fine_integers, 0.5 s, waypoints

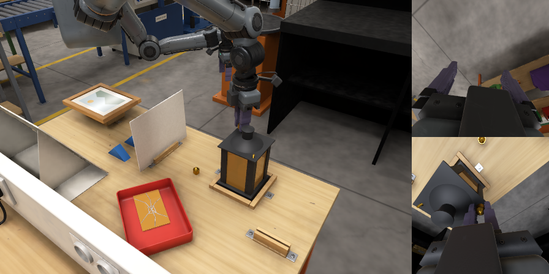R 391 -475 174, 0 0 -100, -13 99 0, 19. L 556 213 2, 0 0 -100, 0 -100 0, 94. Base. Camera 106 -1183 684, 20 78 -59, 97 -25 -1
39094,-47545,17384,2069,-31338,-21,1881,55600,21318,247,31416,-1,0,9400,0,0,0

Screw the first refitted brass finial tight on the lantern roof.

39157,-47754,17174,-14900,-27624,51,1305,55611,21302,221,31416,0,1,9400,-10,1,0
